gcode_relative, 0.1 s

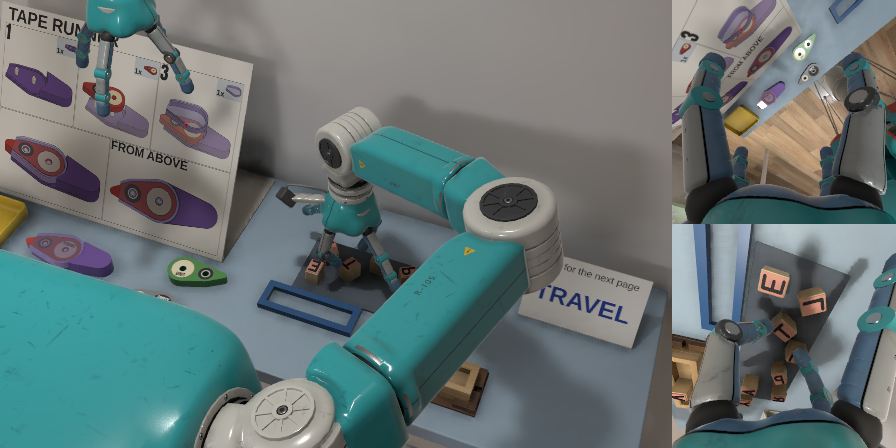R 499 -165 857, 0 0 -100, 87 -49 1, 33, tips 0 -23 123, 96 0 109, 0 23 123, -96 0 108. L 450 105 1140, 0 0 -100, 0 -100 0, 126, tips 0 73 123, 73 0 123, 0 -73 123, -73 0 123. Camera -290 -435 1809, 64 24 -73, 35 -94 0

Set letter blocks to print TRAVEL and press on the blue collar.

T1 G91 G1 X0.0 Y0.0 Z-4.6 A-0.1 B0.2 C-0.6 S33.5
